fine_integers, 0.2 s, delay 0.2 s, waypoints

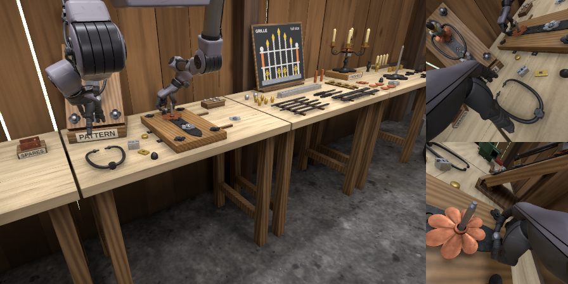R 442 -153 871, 1 10 -99, 25 96 10, 6, tips 14 31 107, 22 59 111, 5 45 63, -12 43 56, -28 40 51. L 160 220 974, 0 0 -100, -88 48 0, 96, tips 15 12 123, 26 -105 124, 5 -106 125, -16 -106 122, -40 -102 103. Base. Camera -821 331 1323, 77 -47 -43, -53 -85 -3
44246,-15294,87067,-3989,-31051,-1621,590,1378,3081,10724,2190,5877,11069,500,4466,6304,-1178,4300,5611,-2775,4014,5051,16018,21997,97354,-16019,27009,-6,9600,1502,1198,12309,2592,-10543,12444,500,-10619,12530,-1611,-10632,12169,-3972,-10202,10319,0,0,0

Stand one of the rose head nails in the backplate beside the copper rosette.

44362,-15383,88491,-3996,-31092,-938,1099,1487,2758,10719,2294,6402,10905,500,4366,6704,-1178,4200,5911,-2775,3914,5351,15990,21981,97421,-16132,26945,13,9600,1500,1194,12310,2592,-10540,12445,500,-10616,12531,-1612,-10632,12169,-3972,-10200,10319,12,-48,-1
